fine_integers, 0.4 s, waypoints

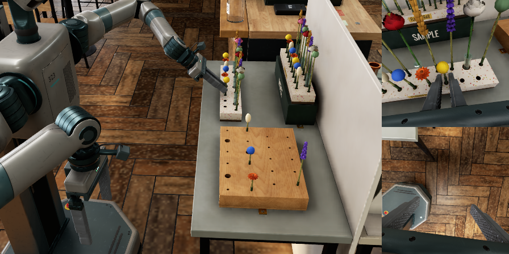R 378 -423 187, 0 0 -100, 0 -100 0, 128. L 598 416 68, 74 8 -66, 10 -100 -1, 17. Base. Camera 715 -1048 926, -14 80 -58, 99 16 -1
37798,-42271,18696,-31414,35,25,12800,59823,41633,6799,-28186,-1269,-12632,1675,0,0,0

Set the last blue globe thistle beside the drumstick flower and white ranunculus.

37748,-42258,18722,-31415,33,5,12800,57274,37031,8676,-28186,-1271,-12651,1675,3,-5,3
